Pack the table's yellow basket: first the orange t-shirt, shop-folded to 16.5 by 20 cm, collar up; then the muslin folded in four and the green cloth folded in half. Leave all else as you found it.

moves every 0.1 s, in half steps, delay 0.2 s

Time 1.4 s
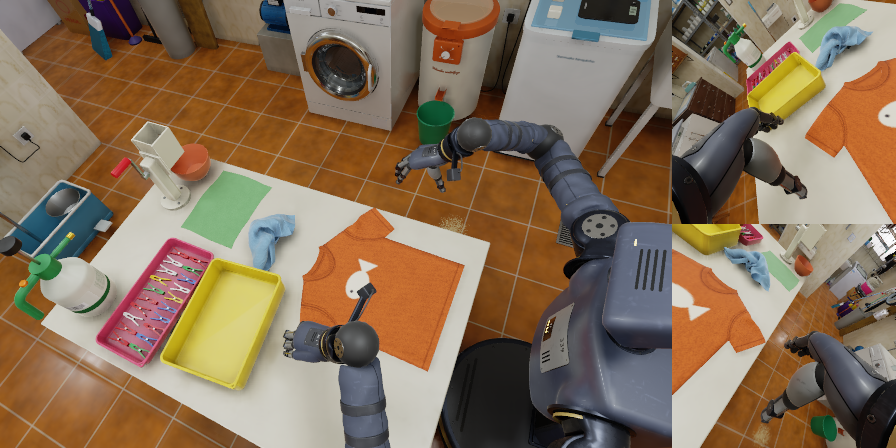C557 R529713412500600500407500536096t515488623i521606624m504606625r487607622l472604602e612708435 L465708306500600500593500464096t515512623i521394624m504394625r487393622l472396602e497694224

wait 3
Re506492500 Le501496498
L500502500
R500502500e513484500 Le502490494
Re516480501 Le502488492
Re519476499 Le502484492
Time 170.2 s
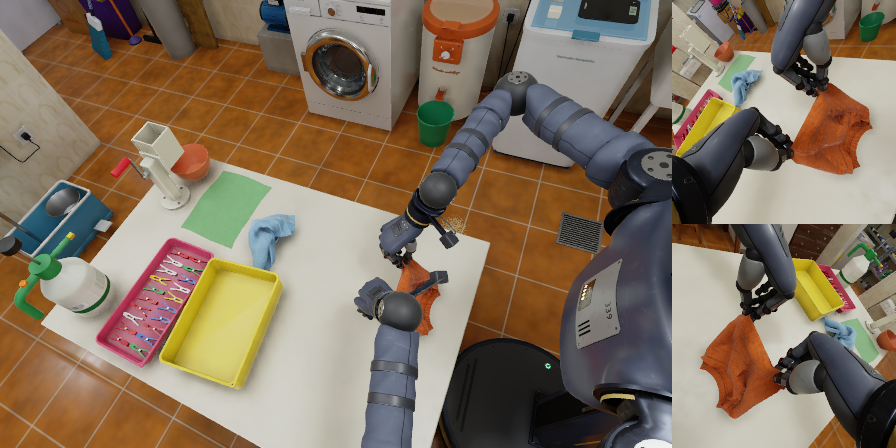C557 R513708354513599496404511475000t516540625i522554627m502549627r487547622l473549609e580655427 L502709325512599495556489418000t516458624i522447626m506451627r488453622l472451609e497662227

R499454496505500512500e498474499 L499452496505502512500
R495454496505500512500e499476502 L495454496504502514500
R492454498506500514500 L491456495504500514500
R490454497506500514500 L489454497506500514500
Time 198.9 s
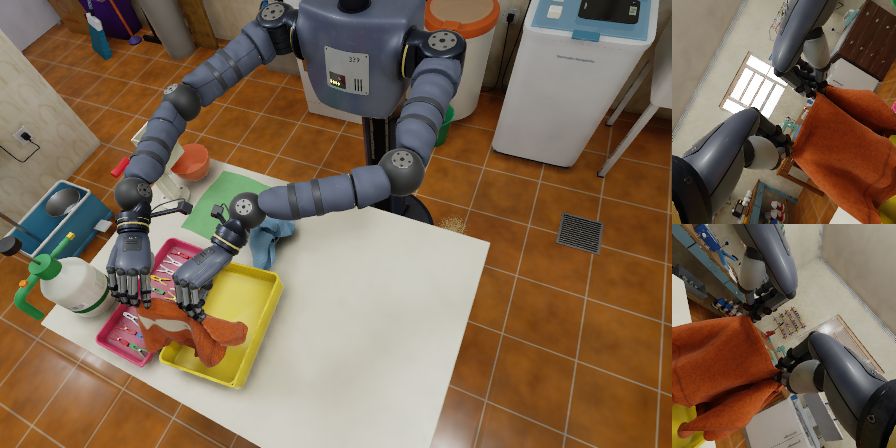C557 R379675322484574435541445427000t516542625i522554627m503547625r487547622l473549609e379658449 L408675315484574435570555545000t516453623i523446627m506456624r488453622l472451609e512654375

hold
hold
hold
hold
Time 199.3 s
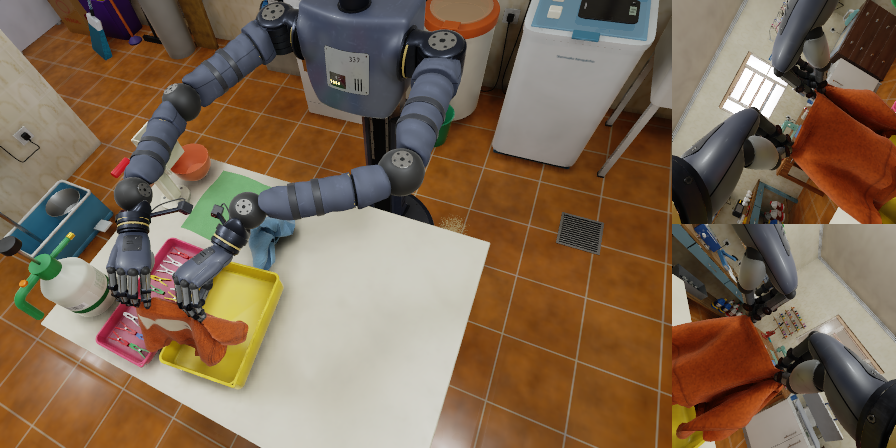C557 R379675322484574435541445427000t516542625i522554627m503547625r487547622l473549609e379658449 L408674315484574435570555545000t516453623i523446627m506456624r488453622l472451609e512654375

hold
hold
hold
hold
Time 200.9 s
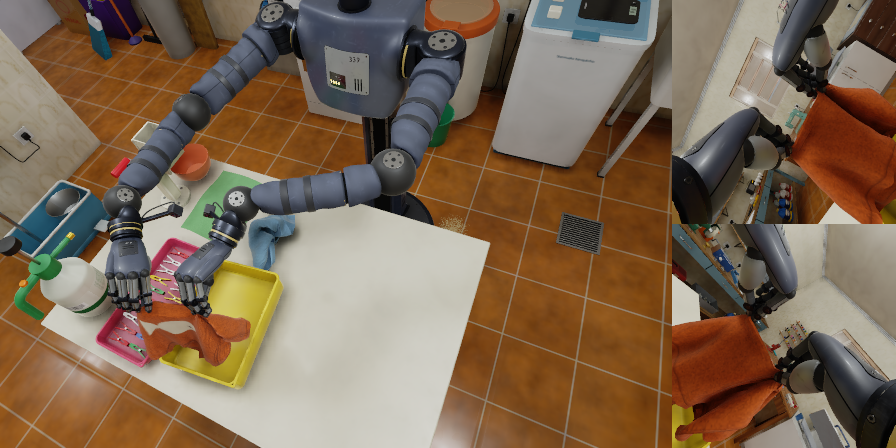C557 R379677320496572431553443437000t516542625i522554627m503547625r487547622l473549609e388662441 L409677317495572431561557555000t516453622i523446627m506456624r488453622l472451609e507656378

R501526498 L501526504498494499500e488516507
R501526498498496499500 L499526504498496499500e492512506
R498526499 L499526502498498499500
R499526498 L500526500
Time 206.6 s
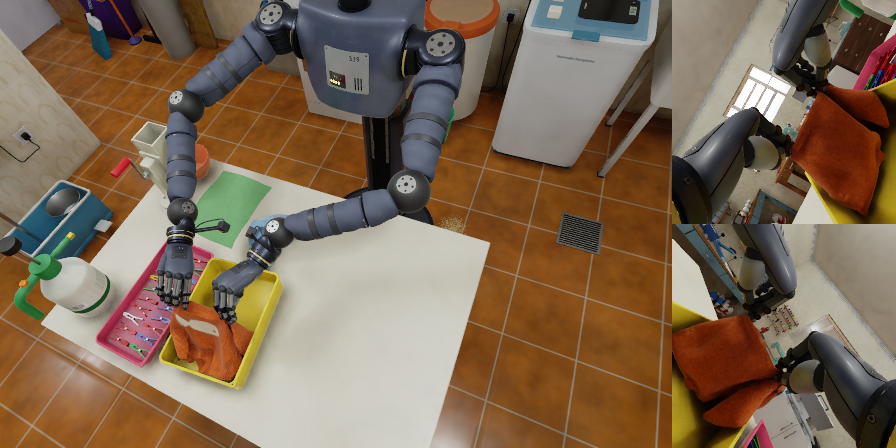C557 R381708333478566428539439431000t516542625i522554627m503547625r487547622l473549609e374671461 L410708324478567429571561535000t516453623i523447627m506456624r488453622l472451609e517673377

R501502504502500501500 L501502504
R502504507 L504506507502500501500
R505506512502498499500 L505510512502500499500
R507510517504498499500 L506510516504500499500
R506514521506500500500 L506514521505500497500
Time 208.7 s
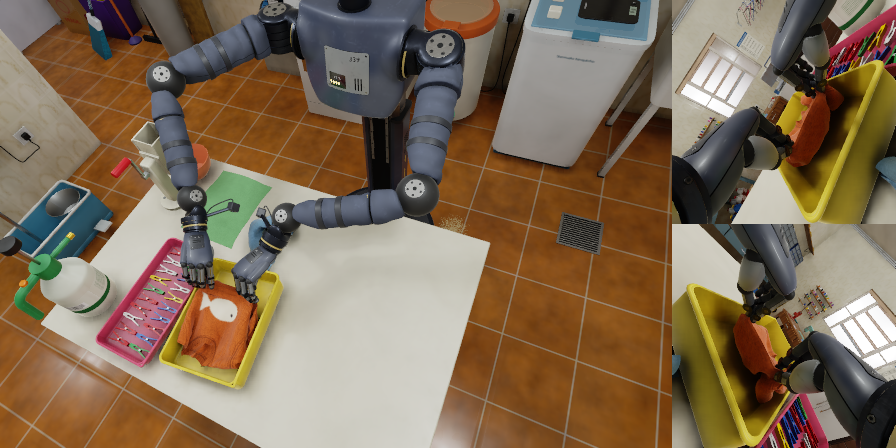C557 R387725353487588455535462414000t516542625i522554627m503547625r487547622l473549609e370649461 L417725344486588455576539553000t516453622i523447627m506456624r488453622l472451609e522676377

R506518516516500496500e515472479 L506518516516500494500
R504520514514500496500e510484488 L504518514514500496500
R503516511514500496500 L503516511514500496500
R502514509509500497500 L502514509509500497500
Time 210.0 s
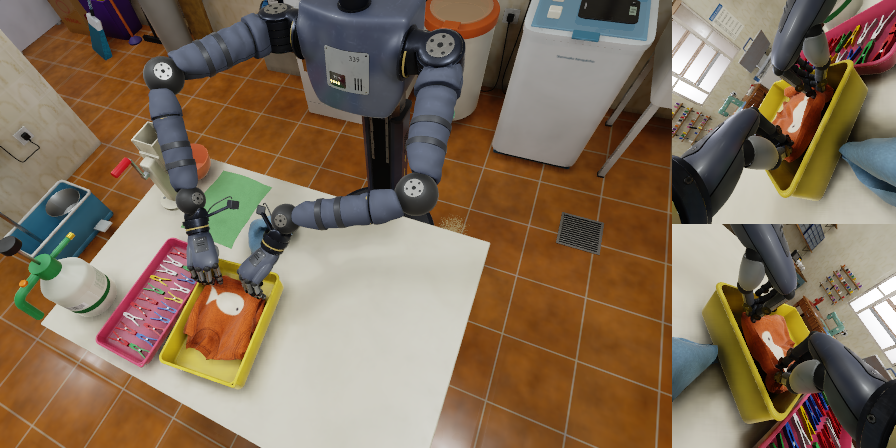C557 R389732359491595471533475409000t516542625i522555627m502547625r487547622l472550609e373643456 L418732350491595471577525558000t516453622i523446627m505455624r488452622l472450609e521676377

Rt498484501i499513500m501513500r500512500l501514499 Lt500521503i499488499m499485502r501489500l500487500
Rt498483501i499509498m501513500r501509500 Lt500522502i498489498m499487501r501492499l501493499
Rt499493500i500503498m501505499r501505500l501504500 Lt499508501i499495500m499494500r500496499l501495499
Ri500499499m500503500l500502500 Lt500501500i499499500m500496500
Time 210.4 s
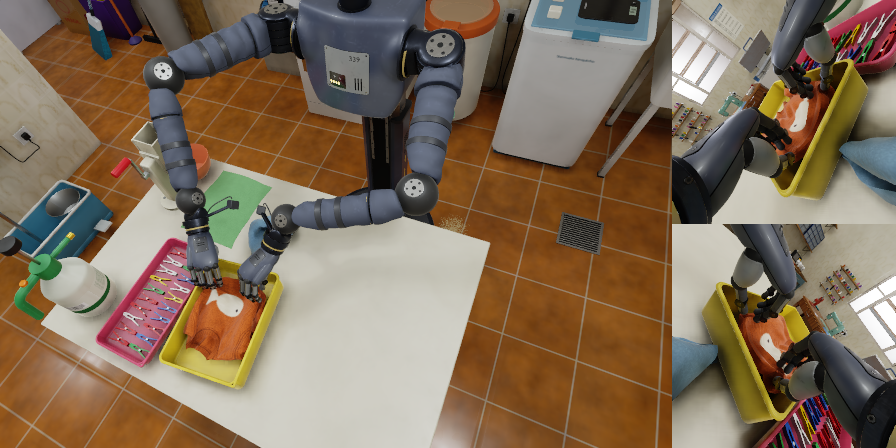C557 R389732359491595471533475409021t515529625i521567626m504563625r487563622l472566609e373643456 L418732350491595471577525558020t515472624i522435625m504438625r488437622l472435609e521676377

hold
Lt500498500i500501500
Ri500499500
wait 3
R502498501 L500498500
R501492502 L499492502
R501484502 L499484502
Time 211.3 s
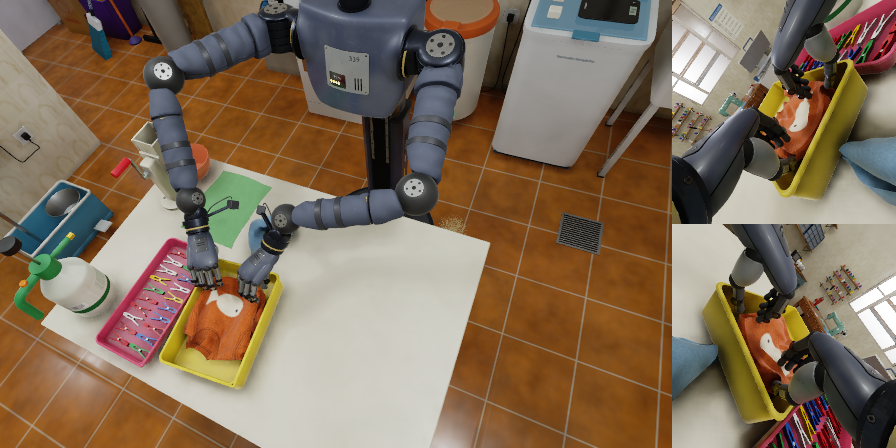C557 R389732359491595471533475409024t514527624i521566625m504566625r488566622l472568609e373643456 L418732350491595471577525558023t515472625i521434625m504434625r488434622l472432609e521676377

R501474502498502501500 L501472502
R499464502 L503462503498502499500
R494456500 L506456495
R486452498498500501500 L510452488498500501500
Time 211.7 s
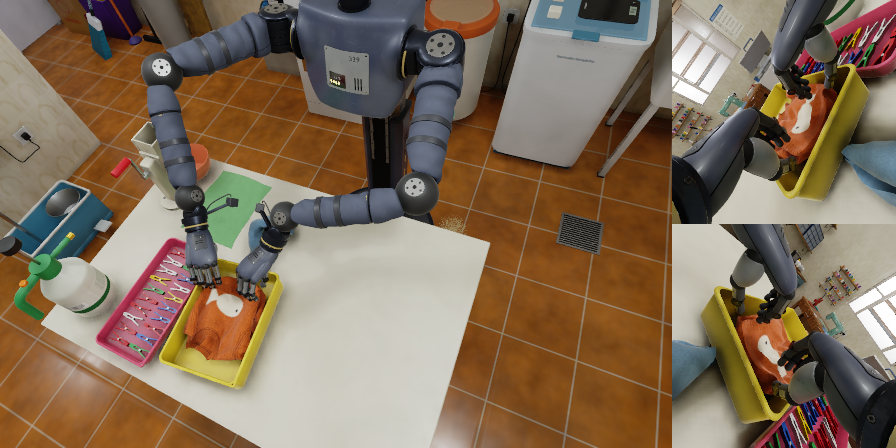C557 R389728359491595470532474409024t514527624i521566625m504566625r488566622l472568609e374637456 L418727350491595470577525558023t515472625i521434625m504434625r488434622l472432609e522673376

R477454493496500501500 L514452481496500501500
R472456489496500501500 L517456478496500501500e522470488
R471456487 L519460472496500501500
R471456485498498501500e488504517 L517458472496502501500
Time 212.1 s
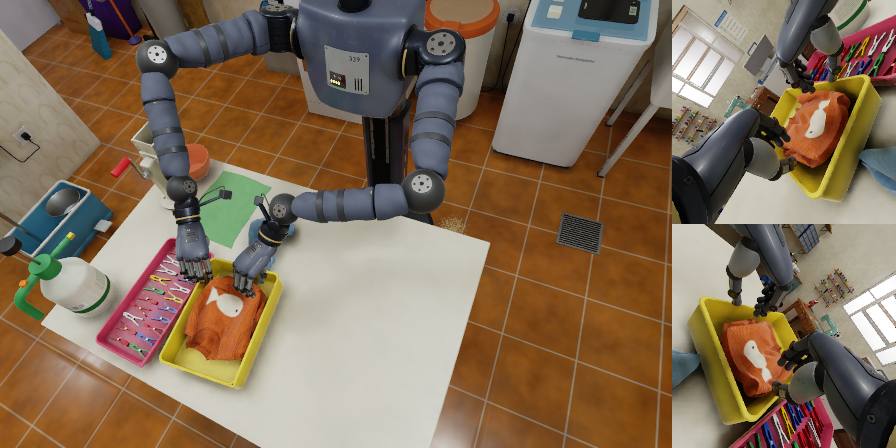C557 R385718358490594468532473409024t514527624i521566625m504566625r488566622l472568609e372633459 L421717347490594468578527557023t515472625i521434625m504434625r488434622l472432609e526668374

R472460483497496503500e483520520 L518460470496504499500
R468464482497494503500e483534516 L516460467496506499500
R464464481497492503500e486538512 L517464465496508499500
R464468481499492504500 L517468463499508498500
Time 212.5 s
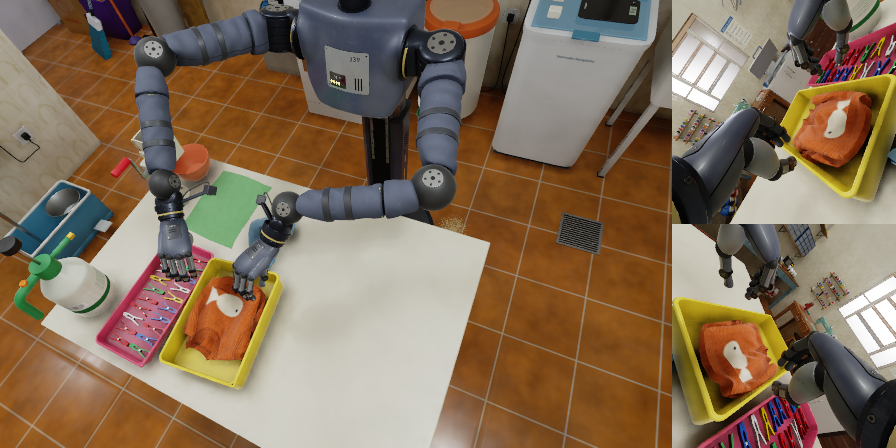C557 R379708354489593466535471411024t514527624i521566625m504566625r488566622l472568609e370636463 L424709341490593465579529554023t515472625i521434625m504434625r488434622l472432609e530662372

R468470480499492504500 L517470465499508498500
R474476482499492504500 L514474469499508498500
R479484485499492502500 L511482476499506498500
R486488490499494502500 L507488483499504498500
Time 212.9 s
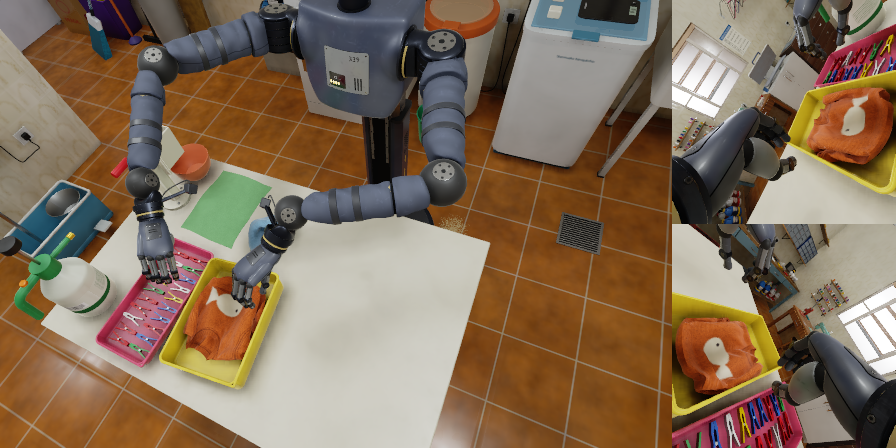C557 R372702350489593464541472413024t514527624i521566625m504566625r488566622l472568609e369642463 L428702333489593464582529549023t515472625i521434625m504434625r488434622l472432609e534658371

R493494496
R498498499 L501498498
hold
hold
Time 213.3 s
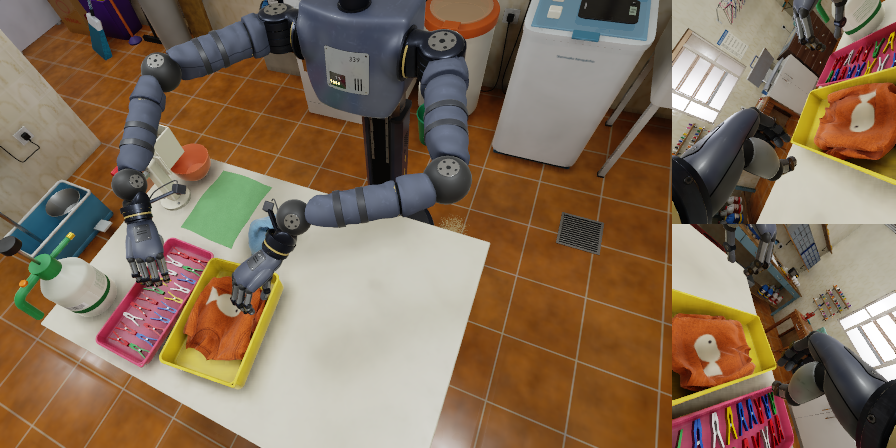C557 R369700349489593464544472415024t514527624i521566625m504566625r488566622l472568609e369644462 L429700330489593464584528547023t515472625i521434625m504434625r488434622l472432609e534656370

R498500501
B500500501
R498500501 L502500499 B500500502
R498498501 L507500498 B500500504
R497498503500502500500 L509500498 B500500505
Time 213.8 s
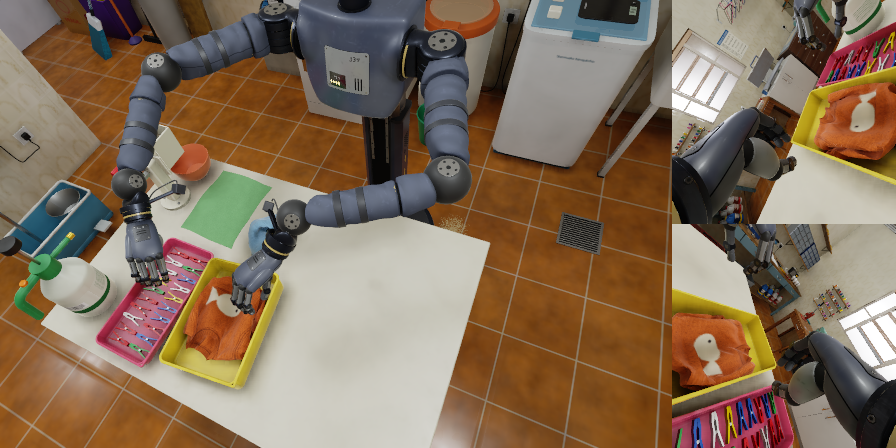C557 R369700349489593464544472415024t514527624i521566625m504566625r488566622l472568609e369644462 L429700330489593464584528547023t515472625i521434625m504434625r488434622l472432609e535656370

R496500505 L507500498 B500500506
R494500506 L505500497 B500500506
R491500510500502500500 L505500497 B500500507
R488500511 L504500499500498500500 B500500509
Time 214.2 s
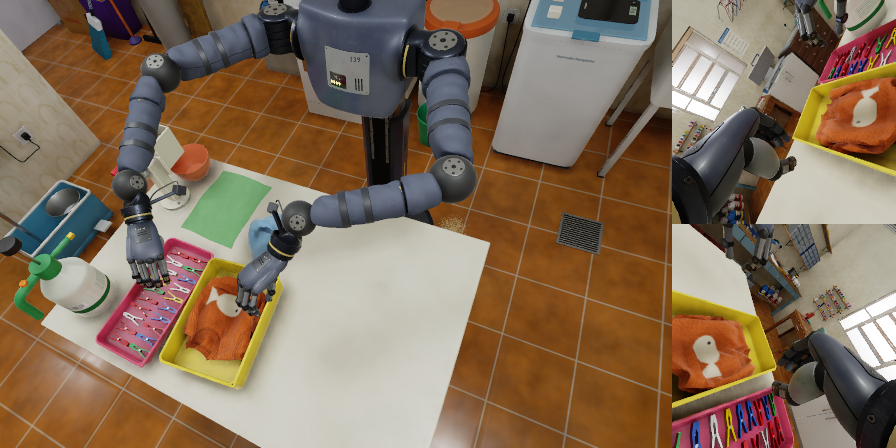C557 R370700347489593464545472415024t514527624i521566625m504566625r488566622l472568609e369644461 L433700329490593464583528548023t515472625i521434625m504434625r488434622l472432609e538656371

R486498512500502500500 L507498498 B500500510
R485500514500504500500 L507498498 B500500511
R482500518 L507500498 B500500511
R480500519500504500500 L504500499 B500500512
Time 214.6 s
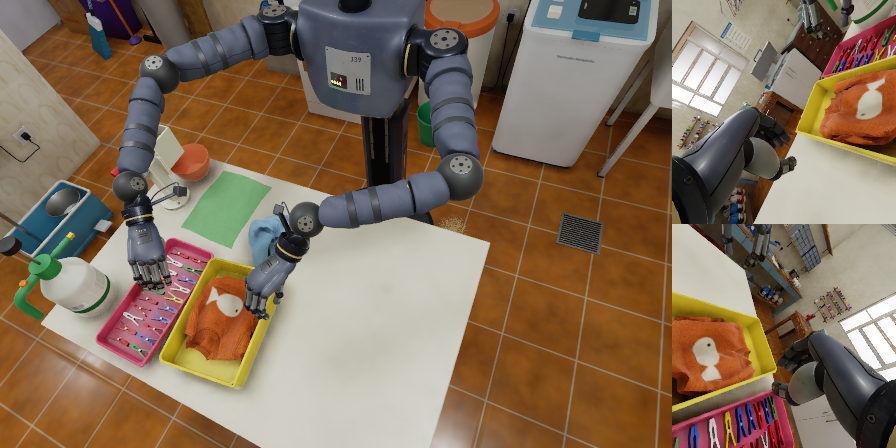C557 R371700346490593464545472415024t514527624i521566625m504566625r488566622l472568609e369644460 L438700326491593463581528551023t515472625i521434625m504434625r488434622l472432609e542657372

R477500520500504500500 L504500499500498500500 B500500513
R477498520500504500500 L504498499 B500500515
R474498523502506501500e490490520 L507500498 B500500516
R474500523502506501500e491484522 L507500498 B500500516
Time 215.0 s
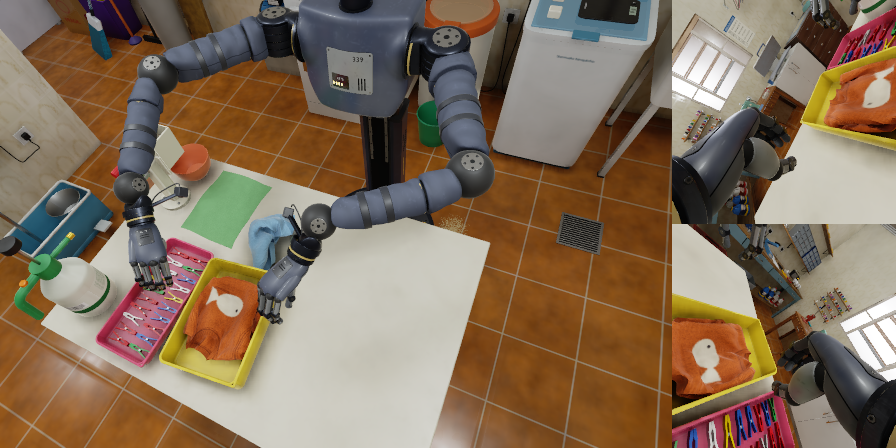C557 R372700346490592463546472416024t514527624i521566625m504566625r488566622l472568609e368644459 L446700324493593463579528555023t515472625i521434625m504434625r488434622l472432609e548657374

R471498527500506500500 L506500500 B500500517
R469500528500506500500 B500500518
R466500529500506500500 L504500499500498500500 B500500519
R464500531500506500500 B500500519
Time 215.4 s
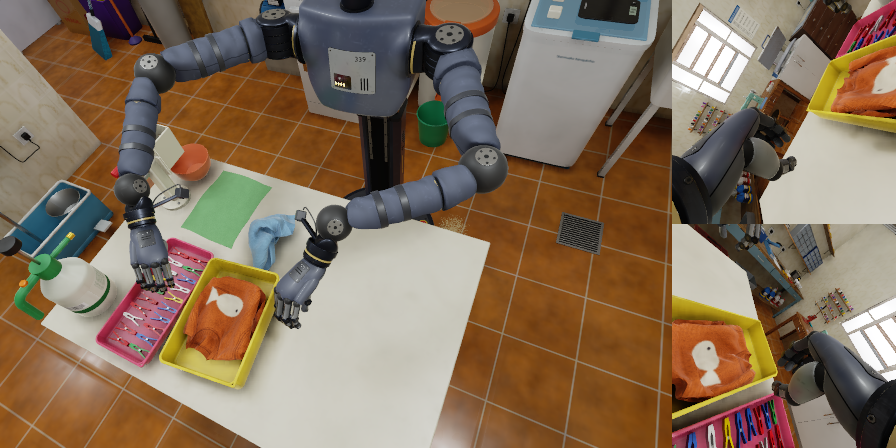C557 R374700345490593464547472416024t514527624i521566625m504566625r488566622l472568609e367642458 L456700321495593463576528559023t515472625i521434625m504434625r488434622l472432609e555657377

R463500533500508500500 L504500499 B500500519
R462500535500508500500 L504500499 B500500520
R462500535500508500500 L504500499 B500500521
R460498534500508500500e486492531 L506500500 B500500522
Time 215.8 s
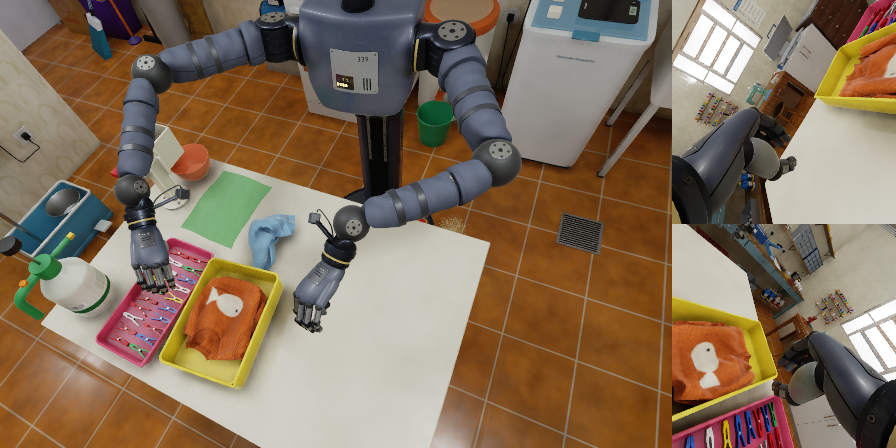C557 R374700344490593464547472416024t514527624i521566625m504566625r488566622l472568609e365641457 L466700319497593463572528563023t515472625i521434625m504434625r488434622l472432609e562657380

R460498534500508500500e487488536 L506500500500498500500 B500500523
R458500535500508500500 B500500523
R455500537500508500500 L502498501 B500500523
R452500540500508500500 B500500524
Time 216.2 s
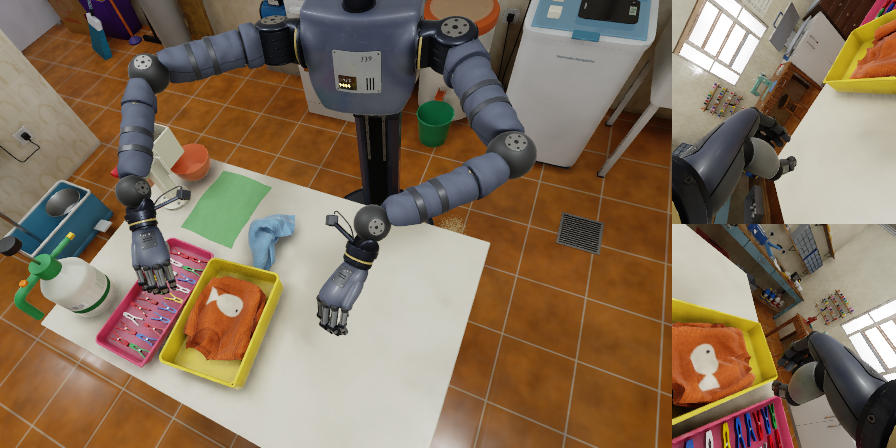C557 R375700343490592463547472417024t514527624i521566625m504566625r488566622l472568609e365640456 L479700317500593462567528569023t515472625i521434625m504434625r488434622l472432609e570657385

R452498542502510501500 L502498501 B500500524
R452498540502510501500 B500500524
R454500540500508500500 B500500525
R452500542500508500500 L502500501 B500500525
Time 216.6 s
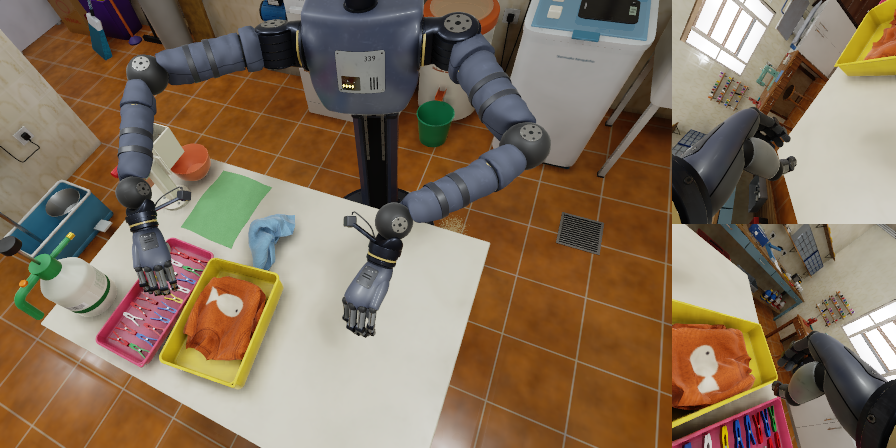C557 R375700343490593464548472417024t514527624i521566625m504566625r488566622l472568609e364640455 L492700316503593463562528573023t515472625i521434625m504434625r488434622l472432609e578657390

R452500542500510500500e487496544 L502500501 B500500525
R449500543500510500500 B500500525
R449498543500510500500 L502500501 B500500526
R449500543500510500500 B500500525
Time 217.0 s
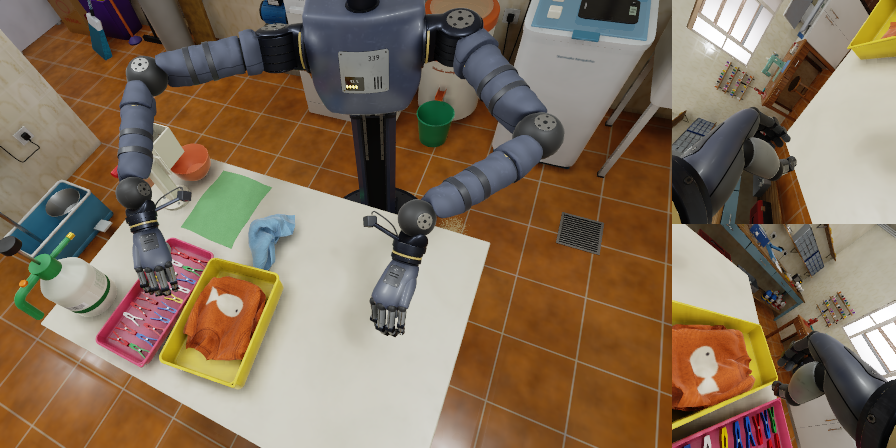C557 R376700342491593463548472417024t514527624i521566625m504566625r488566622l472568609e363641455 L506700316506593463556528578023t515472625i521434625m504434625r488434622l472432609e586657397

R450500541500510500500 B500500525
R449500543500510500500 B500500525
R449498543502510501500 B500500526
R449500543502510501500 B500500525
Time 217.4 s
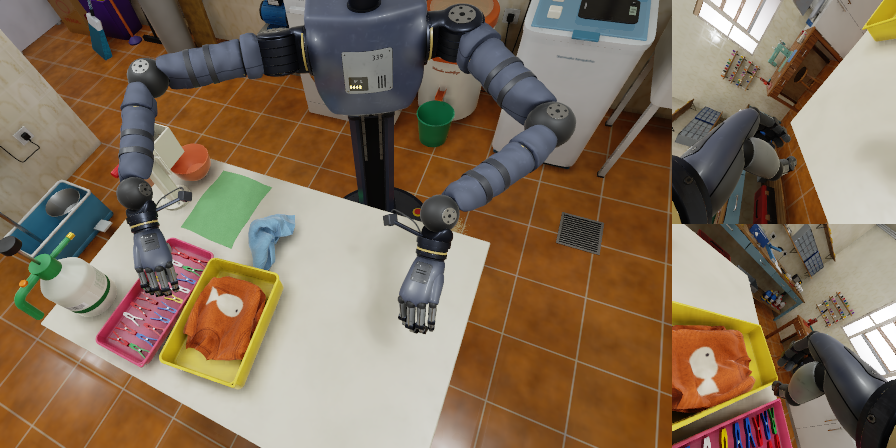C557 R376700342491592463548472417024t514527624i521566625m504566625r488566622l472568609e363644456 L520700317508593463550528582023t515472625i521434625m504434625r488434622l472432609e593657404

R450498541500510500500 B500500525
R449500543500510500500 L500500500 B500500525
R450500541500510500500 B500500525
R450500541500510500500 L498500499 B500500524
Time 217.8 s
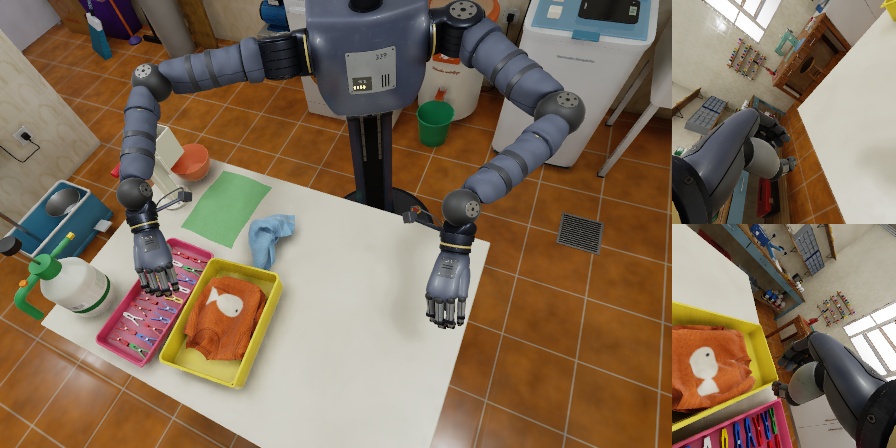C557 R377700342491593463548472417024t514527624i521566625m504566625r488566622l472568609e363649456 L533700319511593464544528585023t515472625i521434625m504434625r488434622l472432609e600657411

R450500541500510500500e497532551 L498500499 B500500523
R452500542500510500500 L498500499 B500500523
R452500540500508500500 L498498501 B500500523
R452500540502508501500 L498498499 B500500523
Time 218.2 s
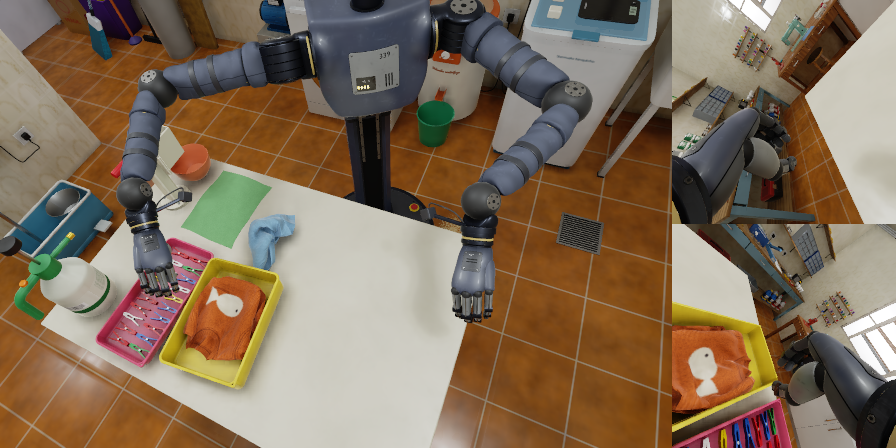C557 R377700342491593463548472417024t514527624i521566625m504566625r488566622l472568609e365655457 L545700322514593465538528588023t515472625i521434625m504434625r488434622l472432609e605657418

R455500539502508501500 L498500499 B500500522
R455500539500510500500 L498500499 B500500521
R455500539500510500500 L496500499 B500500520
R455498537500508500500e503528539 B500500520
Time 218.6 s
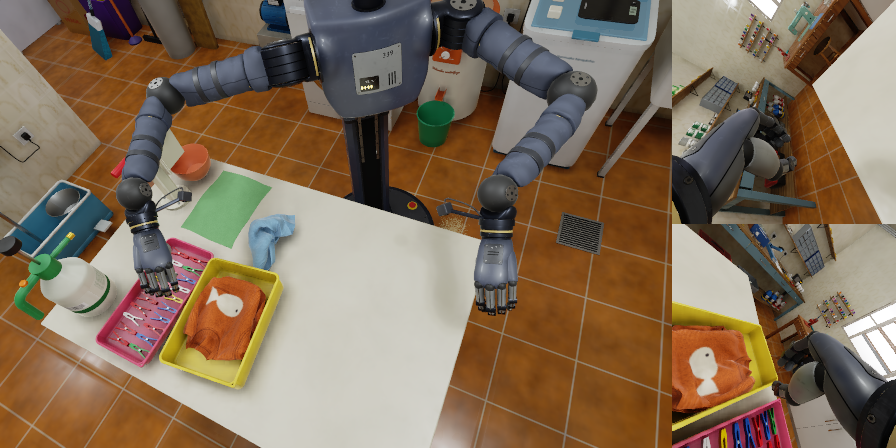C557 R377700342491593464549472417024t514527624i521566625m504566625r488566622l472568609e367660457 L556700325516593466531528591023t515472625i521434625m504434625r488434622l472432609e610657425

R459498533500508500500 L496500499 B500500520
R461500532500508500500 L498500499500502500500 B500500519
R463500533500508500500 L498500499 B500500518
R463500533500506500500 L498500499 B500500517
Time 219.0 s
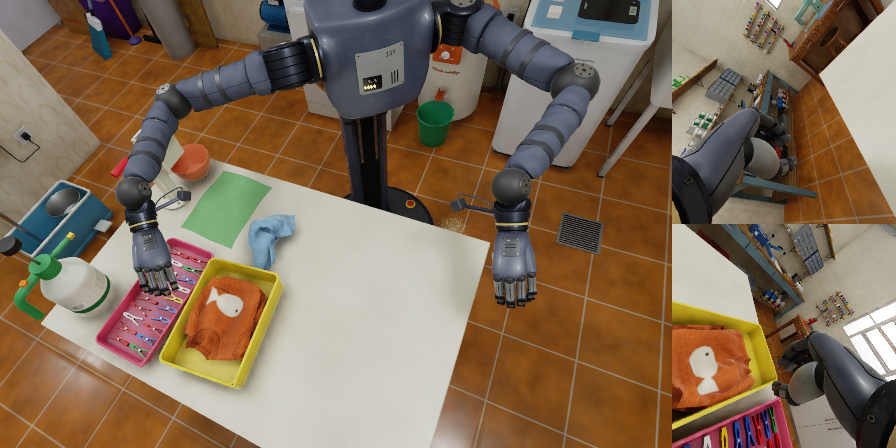C557 R376700342491593463548472417024t514527624i521566625m504566625r488566622l472568609e369665458 L565700328518593467526528592023t515472625i521434625m504434625r488434622l472432609e613657431

R463500533500506500500 L494500498 B500500516
R464500531500508500500e504516528 L494500498 B500500515
R467500527500508500500e504516522 L494500498 B500500514
R470500524500506500500e504514522 L496500499500502500500 B500500513
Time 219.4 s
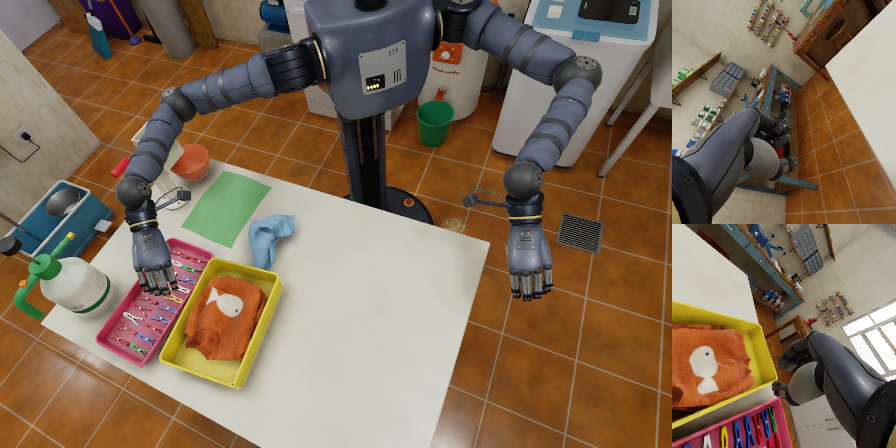C557 R376700343491593463548472417024t514527624i521566625m504566625r488566622l472568609e372668458 L573700332519593468522528593023t515472625i521434625m504434625r488434622l472432609e615657437

R472500525501504502500 L496500499 B500500513
R472498523499504502500 L496498499e499492498 B500500512
R475500522500506500500 L496498499 B500500511
R475500520 L495498496 B500500509
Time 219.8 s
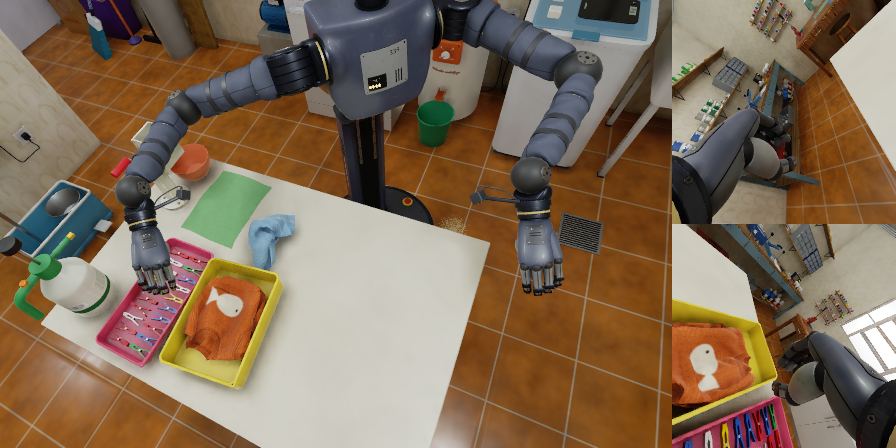C557 R375700343490592463548472417024t514527624i521566625m504566625r488566622l472568609e374671458 L578700334520593468519528594023t515472625i521434625m504434625r488434622l472432609e617656441

R478500518500504500500 L495500496 B500500508
R480500517500504500500 L494500498500502500500 B500500508
R483500516500504500500 L496500499 B500500507
R486500512 L496500499 B500500506
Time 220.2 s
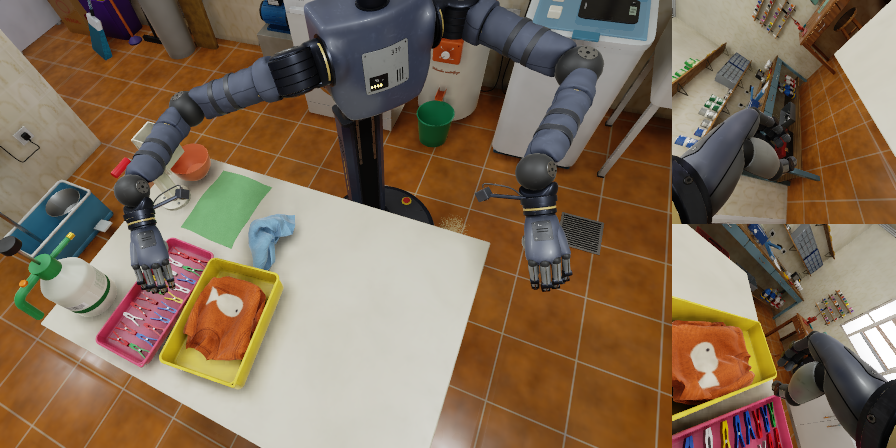C557 R374700344490592463547472416024t514527624i521566625m504566625r488566622l472568609e375672458 L581700336521593469517528595023t515472625i521434625m504434625r488434622l472432609e618656443

R488498513500504500500 L495500496 B500500504
R488500511 L495500496 B500500503
R489500509 L495500496500502500500 B500500502
R492500506 L494500498
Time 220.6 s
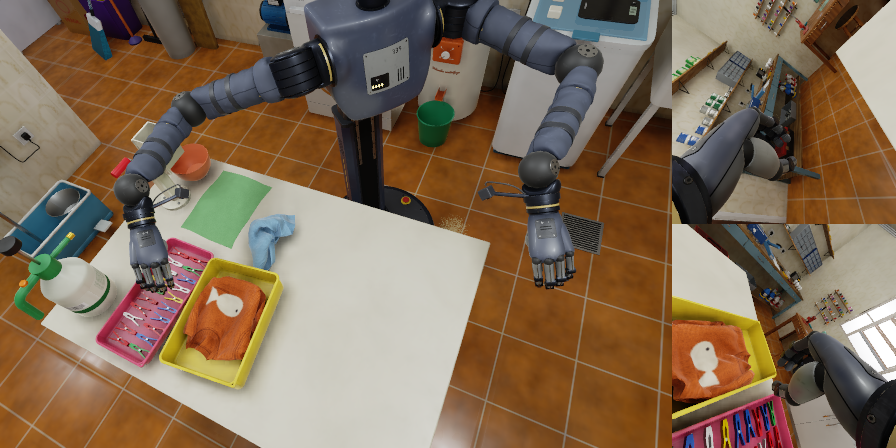C557 R373700345490592463546472416024t514527624i521566625m504566625r488566622l472568609e376672459 L583700337521593469516528595023t515472625i521434625m504434625r488434622l472432609e618656444

R494500505500502500500 L494500498
R496500505 L494500498
hold
hold
